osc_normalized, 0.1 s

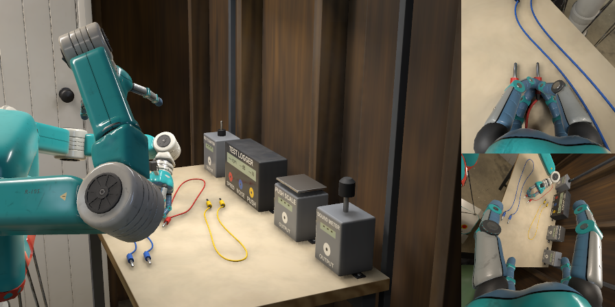R 322 -81 396, 26 74 -62, 97 -18 18, 126, tips 0 -73 123, 72 0 123, 0 72 123, -72 0 123. L 401 306 20, -27 -65 -71, -85 -20 50, 3, tips 0 2 121, 6 0 123, 0 -15 122, -14 0 121. Base. Camera 294 -1260 632, 19 94 -27, 98 -20 0

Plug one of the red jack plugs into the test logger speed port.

[0.000, 0.000, 0.000, 0.000, 0.000, 0.000, -1.00, 0.000, 0.000, 0.000, 0.000, 0.000, 0.000, 0.000, 0.000, 0.000, 0.000, 0.000, 0.000, 0.004, -0.002, 0.008, 0.000, 0.000, 0.000, 1.00, 0.000, 0.000, 0.000, 0.000, 0.000, 0.000, 0.000, 0.000, 0.000, 0.000, 0.000, 0.000, 0.000, 0.000, 0.000]
